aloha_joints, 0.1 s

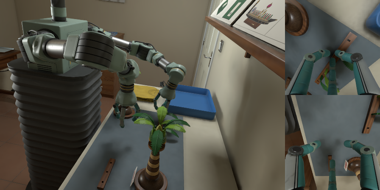R joints 106 32 -123 124 -113 74 -83, 402 -147 141, 1 0 -100, 87 -49 1, 70, tips 0 -43 147, 37 21 147, -37 21 146. L joints 78 16 -89 62 -126 114 69, 545 114 85, -27 1 -96, 48 87 -13, 16, tips 0 16 146, 13 -8 146, -14 -8 147. Torso joints 431. Base. Camera 571 -909 648, -12 89 -43, 98 18 10
[1.355, 0.285, -1.558, 1.079, -2.198, 1.983, 1.199, 0.11, 0.000, 0.016, 0.146, 0.013, -0.008, 0.146, -0.014, -0.008, 0.147, 1.845, 0.567, -2.138, 2.156, -1.981, 1.298, -1.457, 0.49, 0.000, -0.043, 0.147, 0.037, 0.021, 0.147, -0.037, 0.021, 0.146, 0.431, 0.000, 0.000, 0.000]

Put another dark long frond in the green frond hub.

[1.342, 0.262, -1.563, 1.012, -2.190, 1.966, 1.152, 0.11, 0.000, 0.016, 0.146, 0.014, -0.008, 0.147, -0.013, -0.008, 0.147, 1.845, 0.567, -2.138, 2.155, -1.980, 1.298, -1.458, 0.49, 0.000, -0.043, 0.147, 0.037, 0.021, 0.147, -0.037, 0.021, 0.146, 0.431, 0.000, 0.000, 0.000]
